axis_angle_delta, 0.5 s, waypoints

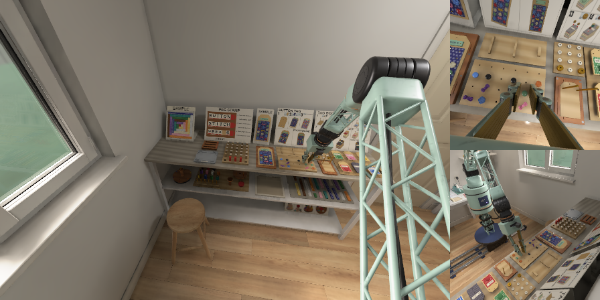R 1064 -215 59, 39 0 -92, 0 -100 0, 25. Base. Camera 67 222 821, 80 11 -59, 14 -99 0

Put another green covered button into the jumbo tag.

position: -0.1 -0.1 -1.5; rotation: -0.89 0.19 -0.42 0.4
base: 0.0 0.0 0.0
